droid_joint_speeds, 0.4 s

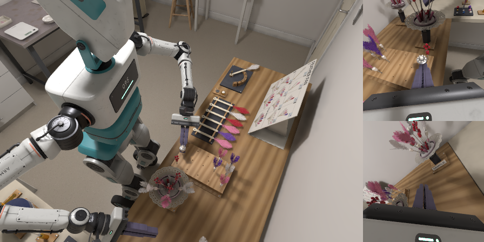R joints 79 118 -121 133 139 7 -12, 376 -398 136, 84 20 -50, -30 -59 -75, 4. L joints 47 45 -75 119 68 -42 -16, 372 -20 76, 12 -74 -67, -99 -16 0, 2. Torso joints 373. Base. Camera 516 -488 1006, -18 55 -82, 96 29 -1

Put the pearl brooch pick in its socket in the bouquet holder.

[0.00, 0.00, 0.00, 0.00, 0.00, 0.00, 0.00, 0.95, 0.20, 0.04, 0.17, 0.27, 0.05, -0.27, 0.35, 1.00, 0.000, 0.000, 0.000, 0.000]
